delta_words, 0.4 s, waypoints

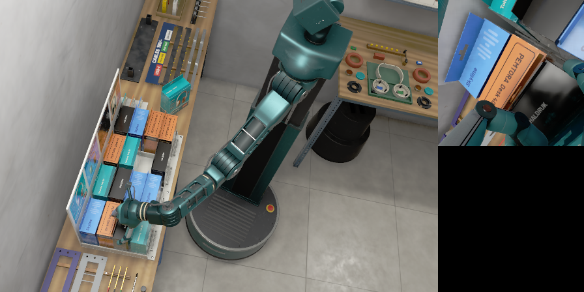R -140 1426 530, -52 85 9, 84 53 -14, 107, tips 0 27 99, 68 40 152, -68 39 152. Base. Camera 1594, 13 85 51, 99 -15 0

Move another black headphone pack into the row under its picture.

R up 2 close 15t500501502i492495503m509495503 B500500500
